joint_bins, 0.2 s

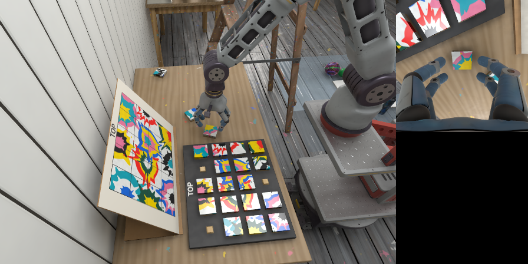R joints 4 30 113 0 36 17, 796 -31 64, 1 0 -100, 93 -36 1, 60, tips 19 -38 146, 18 37 146, -18 38 146, -18 -38 147. Torso joints 386. Camera 896 555 746, -5 -62 -78, -100 9 -1

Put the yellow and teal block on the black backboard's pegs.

128 131 128 128 125 128 121 128 128 128 128 128 128 128 128 128 128 128 128 128
